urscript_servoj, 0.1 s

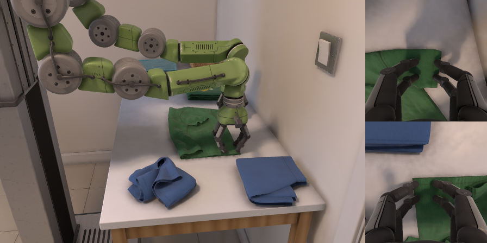R joints -8 4 61 29 142 115 -29, 565 -130 801, 0 0 -100, -100 1 0, 28, tips 18 -22 147, 18 22 147, -18 22 147, -18 -22 146. L joints -8 31 32 27 145 110 -59, 637 120 800, 0 0 -100, 85 -52 0, 30, tips 18 23 147, 18 -23 146, -18 -23 147, -18 23 147. Torso joints 689. Base. Camera 308 -978 1336, 10 89 -45, 99 -12 -1
servoj([-0.1399, 0.0718, 1.0620, 0.5083, 2.4731, 2.0090, -0.5148]) # right
rq_move(199) # right
set_thumb([0.018, -0.022, 0.147]) # right
set_index([0.018, 0.022, 0.147]) # right
set_middle([-0.018, 0.022, 0.147]) # right
set_ring([-0.018, -0.022, 0.146]) # right
servoj([-0.1387, 0.5479, 0.5528, 0.4772, 2.5242, 1.9141, -1.0259]) # left
rq_move(195) # left
set_thumb([0.018, 0.023, 0.147]) # left
set_index([0.018, -0.023, 0.146]) # left
set_middle([-0.018, -0.023, 0.147]) # left
set_ring([-0.018, 0.023, 0.147]) # left
set_torso([0.689])
set_base([0.000, 0.000, 0.0000])

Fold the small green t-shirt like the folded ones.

servoj([-0.1389, 0.0730, 1.0547, 0.5095, 2.4769, 2.0021, -0.5114]) # right
set_ring([-0.018, -0.022, 0.147]) # right
servoj([-0.1383, 0.5526, 0.5426, 0.4759, 2.5291, 1.9045, -1.0218]) # left
rq_move(194) # left
set_index([0.018, -0.023, 0.147]) # left
